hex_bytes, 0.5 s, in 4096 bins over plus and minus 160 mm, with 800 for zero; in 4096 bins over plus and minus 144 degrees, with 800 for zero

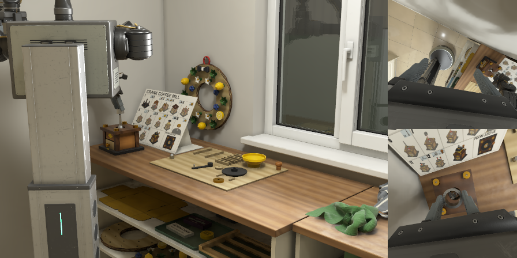R -373 448 2395, 29 93 23, 62 0 -79, 45. L -775 103 2153, 0 100 -1, 61 1 80, 110. Base. Camera 666, 0 23 97, 100 1 0

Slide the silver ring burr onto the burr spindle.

6FB7FAA96800800800AF5800800800800800800000800800800
